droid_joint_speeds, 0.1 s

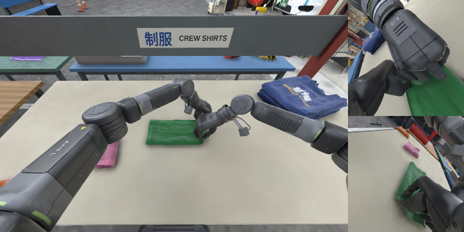R joints 69 49 -79 99 104 -56 -52, 437 -126 836, 0 7 -100, 0 100 7, 2, tips 14 35 125, 21 51 126, 7 53 125, -13 48 122, -28 49 109. L joints 77 -2 -82 50 96 -60 -46, 531 -133 829, 0 4 -100, 0 100 4, 0, tips 16 -40 124, 21 -54 127, 3 -51 126, -13 -47 122, -27 -48 109. Torso joints 268. Base. Head 0 45. Camera 104 -2 1355, 66 0 -75, 0 -100 0

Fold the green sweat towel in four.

[0.00, 0.00, 0.00, 0.00, 0.00, 0.00, 0.00, 1.00, 0.000, 0.000, 0.000, 0.000, 0.000, 0.000, 0.000, 0.000, 0.000, 0.000, 0.000, 0.000, 0.000, 0.000, 0.000, 0.00, -0.05, 0.01, -0.07, 0.00, -0.01, -0.03, 1.00, -0.021, 0.075, 0.061, 0.007, -0.065, 0.035, -0.004, -0.055, 0.023, -0.005, -0.043, 0.005, -0.016, -0.038, 0.010, 0.000, 0.000, 0.000, 0.00, 0.00, 0.00]
